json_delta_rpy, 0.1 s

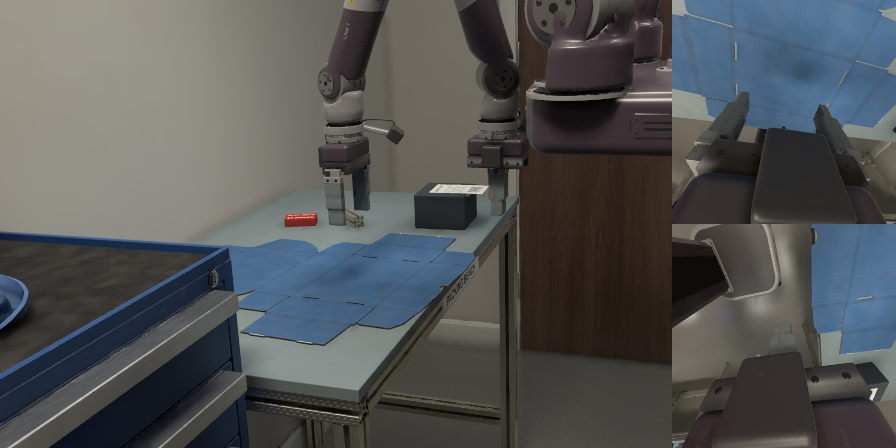R 244 -87 902, 1 0 -100, 100 0 1, 0. L 478 18 910, -1 0 -100, 1 -100 0, 94. Base. Camera -126 1285 1266, 43 -86 -26, -90 -43 -6

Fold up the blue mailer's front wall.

{"right": {"position": {"x": -0.4, "y": -0.1, "z": 0.1}}, "left": {"position": {"x": -0.4, "y": -0.1, "z": 0.2}}, "base": {"forward": 8.5, "left": 7.7, "turn_left": -0.8}}
